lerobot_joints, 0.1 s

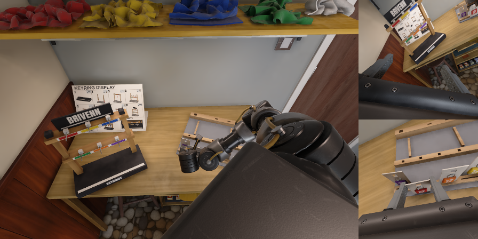R joints 32 54 -94 104 29 -91 -69, 413 -472 93, 38 -66 -65, -86 -51 0, 51. L joints -27 34 -24 139 -5 -26 150, 342 138 267, 75 -59 -30, -59 -40 -69, 110. Torso joints 928. Base. Head -45 46. Camera 107 -57 825, 49 -49 -72, -71 -71 0
{"right_j1.pos": 32.4, "right_j2.pos": 53.9, "right_j3.pos": -93.6, "right_j4.pos": 104.1, "right_j5.pos": 29.0, "right_j6.pos": -91.2, "right_j7.pos": -68.9, "right_grip.pos": 47, "left_j1.pos": -27.3, "left_j2.pos": 33.8, "left_j3.pos": -23.9, "left_j4.pos": 139.2, "left_j5.pos": -5.1, "left_j6.pos": -25.9, "left_j7.pos": 150.2, "left_grip.pos": 100, "t1.pos": 927.6, "forward.pos": 0.0, "left.pos": 0.0, "turn_left.pos": 0.0, "pan.pos": -45.1, "tilt.pos": 45.7}

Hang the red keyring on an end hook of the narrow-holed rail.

{"right_j1.pos": 35.8, "right_j2.pos": 56.1, "right_j3.pos": -94.2, "right_j4.pos": 110.7, "right_j5.pos": 27.2, "right_j6.pos": -95.8, "right_j7.pos": -69.0, "right_grip.pos": 45, "left_j1.pos": -27.3, "left_j2.pos": 33.8, "left_j3.pos": -23.9, "left_j4.pos": 139.1, "left_j5.pos": -5.1, "left_j6.pos": -25.9, "left_j7.pos": 150.2, "left_grip.pos": 100, "t1.pos": 927.7, "forward.pos": -0.1, "left.pos": 0.0, "turn_left.pos": 0.0, "pan.pos": -45.1, "tilt.pos": 45.7}
